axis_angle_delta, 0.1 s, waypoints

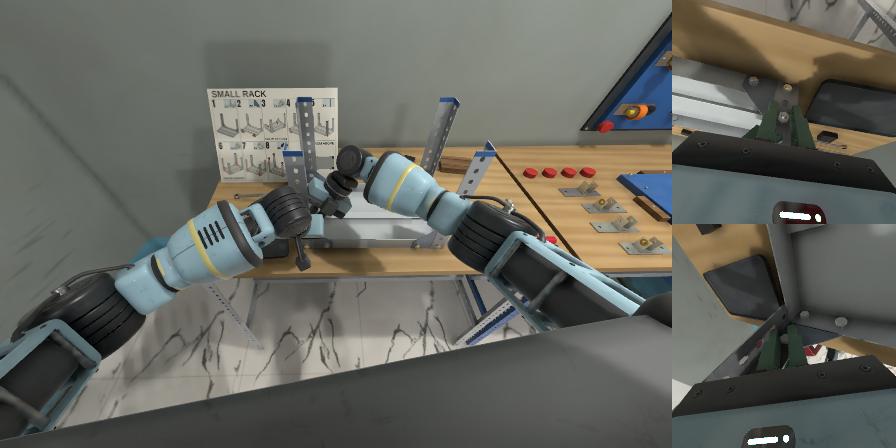R 577 -12 81, -13 62 -77, -14 -78 -61, 12. L 545 -2 75, 43 -11 -90, 17 98 -4, 18. Base. Head -10 49. Camera 140 -14 577, 65 -11 -75, -17 -99 0

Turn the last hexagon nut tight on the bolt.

right position: 0.0 0.0 0.0; rotation: 0.56 0.72 -0.41 0.6; gripper: 0.0
left position: 0.0 0.0 0.1; rotation: 0.99 -0.16 -0.01 7.3
base: 0.1 0.0 0.0
head: -0.2 0.0
